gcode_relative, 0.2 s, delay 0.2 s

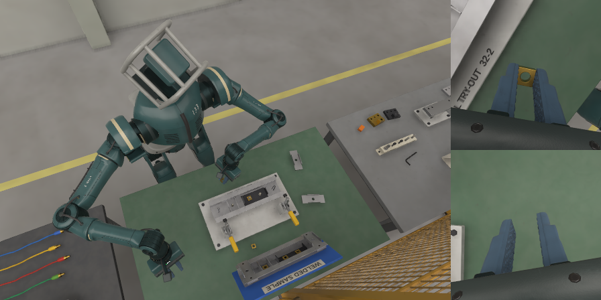R 529 -324 1017, 42 0 -91, 1 -100 1, 25. L 325 48 916, 3 -29 -96, -100 -10 -1, 18. Base. Camera 655 -239 2067, -34 30 -89, 61 79 3

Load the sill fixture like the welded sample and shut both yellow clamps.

T2 G91 G1 X41.2 Y-10.6 Z1.7 A0.1 B0.3 C-6.4 S0.0
